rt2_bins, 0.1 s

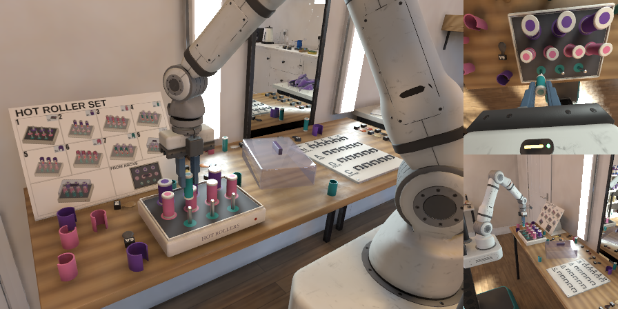R 473 223 165, 0 0 -100, -2 -100 0, 21. Base. Camera -124 524 533, 74 -52 -41, -56 -83 3

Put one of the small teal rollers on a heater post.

0 128 128 128 128 128 128 230 128 128 128
